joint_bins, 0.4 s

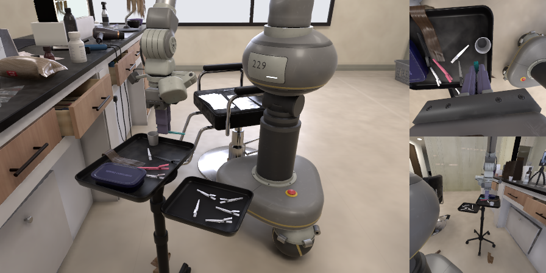R joints 23 70 24 88 -45 33 -91, 555 -64 658, 0 0 -100, -89 -45 0, 8. Torso joints 71. Camera 1016 514 993, -66 -61 -44, -68 74 0

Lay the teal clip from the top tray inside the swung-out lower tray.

96 132 129 116 134 135 149 14 128
